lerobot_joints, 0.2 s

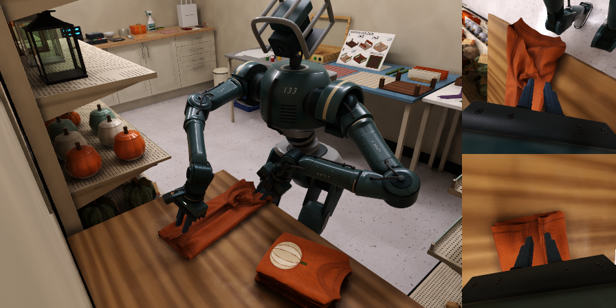R joints 91 -9 -115 52 -95 75 56, 578 20 857, 28 -24 -93, 10 -96 28, 23. L joints 50 60 -76 141 60 -57 -95, 291 85 870, 13 -55 -82, -8 82 -56, 20. Torso joints 376. Base. Camera 935 746 1551, -54 -69 -49, -76 64 -6
{"right_j1.pos": 90.5, "right_j2.pos": -9.3, "right_j3.pos": -115.5, "right_j4.pos": 51.6, "right_j5.pos": -95.0, "right_j6.pos": 75.0, "right_j7.pos": 56.1, "right_grip.pos": 21, "left_j1.pos": 49.6, "left_j2.pos": 60.4, "left_j3.pos": -75.9, "left_j4.pos": 140.9, "left_j5.pos": 60.4, "left_j6.pos": -56.8, "left_j7.pos": -95.3, "left_grip.pos": 18, "t1.pos": 376.1, "forward.pos": 0.0, "left.pos": 0.0, "turn_left.pos": 0.0}

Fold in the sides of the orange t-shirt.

{"right_j1.pos": 91.4, "right_j2.pos": -6.8, "right_j3.pos": -114.5, "right_j4.pos": 54.5, "right_j5.pos": -94.5, "right_j6.pos": 73.7, "right_j7.pos": 53.6, "right_grip.pos": 22, "left_j1.pos": 52.3, "left_j2.pos": 57.6, "left_j3.pos": -75.2, "left_j4.pos": 141.3, "left_j5.pos": 60.9, "left_j6.pos": -63.9, "left_j7.pos": -89.4, "left_grip.pos": 19, "t1.pos": 376.2, "forward.pos": 0.0, "left.pos": 0.0, "turn_left.pos": 0.0}
